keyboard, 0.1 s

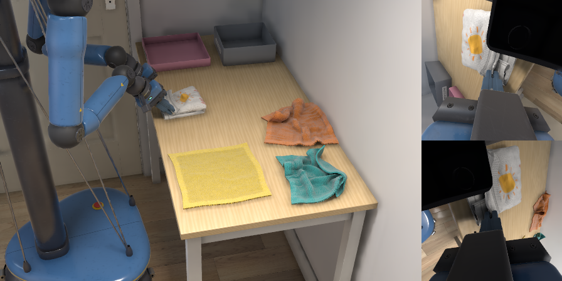R -147 1057 1607, 62 74 27, 71 -67 20, 4. L -181 1057 1714, 66 74 14, -70 67 -24, 4. Base. Camera 1093, 0 60 80, 100 0 0

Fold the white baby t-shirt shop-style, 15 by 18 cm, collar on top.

R> r1 L> a1 r1 s1
